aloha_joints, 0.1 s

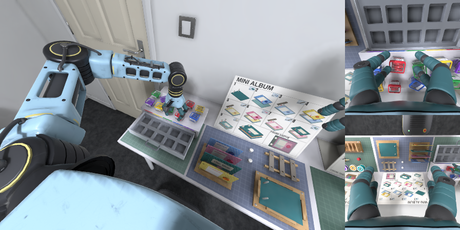R joints 157 52 -120 109 -46 103 141, 356 -220 1231, 0 0 -100, 0 100 0, 112, tips 19 -66 131, 19 66 131, -19 66 131, -19 -66 131. L joints 101 48 -112 105 95 -76 -37, 460 195 926, -2 0 -100, 4 100 0, 50, tips 19 33 131, 19 -33 131, -19 -33 131, -19 33 131. Torso joints 705. Base. Head 27 52. Camera 120 34 1398, 55 28 -79, 45 -89 0
[1.763, 0.831, -1.947, 1.834, 1.649, -1.327, -0.645, 0.44, 0.019, 0.033, 0.131, 0.019, -0.033, 0.131, -0.019, -0.033, 0.131, -0.019, 0.033, 0.131, 2.744, 0.899, -2.089, 1.895, -0.796, 1.803, 2.469, 1.00, 0.019, -0.066, 0.131, 0.019, 0.066, 0.131, -0.019, 0.066, 0.131, -0.019, -0.066, 0.131, 0.705, 0.000, 0.000, 0.000, 0.470, 0.908]

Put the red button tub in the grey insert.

[1.684, 0.581, -1.884, 1.406, 1.709, -1.346, -0.863, 0.44, 0.019, 0.033, 0.131, 0.019, -0.033, 0.131, -0.019, -0.033, 0.131, -0.019, 0.034, 0.131, 2.744, 0.900, -2.089, 1.895, -0.795, 1.804, 2.469, 1.00, 0.019, -0.066, 0.131, 0.019, 0.066, 0.131, -0.019, 0.066, 0.131, -0.019, -0.066, 0.131, 0.705, 0.000, 0.000, 0.000, 0.470, 0.907]
